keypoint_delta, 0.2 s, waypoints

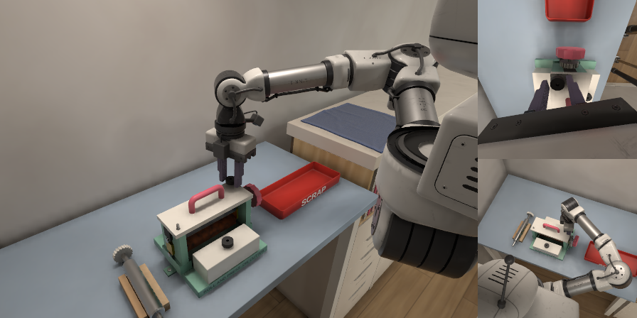R -19 403 600, -1 100 0, 82 0 -57, 34. Base. Camera 555, 0 50 87, 100 0 0

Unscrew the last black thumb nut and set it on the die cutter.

R501500500529500484470500519 B500500500
